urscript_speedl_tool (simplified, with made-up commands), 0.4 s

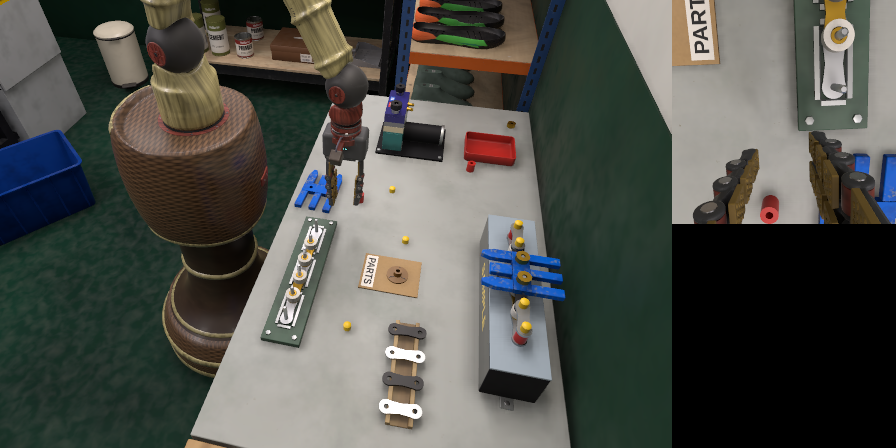R 19 726 802, 0 100 -1, -98 0 22, 43. Base. Camera 1623, 0 72 70, 100 0 0

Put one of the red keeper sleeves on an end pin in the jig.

speedl(in_tool([-0.185, -0.041, 0.048, 0.00, 0.00, 0.00]), a=5)
rq_move(172)
set_base([0.000, 0.000, 0.000])
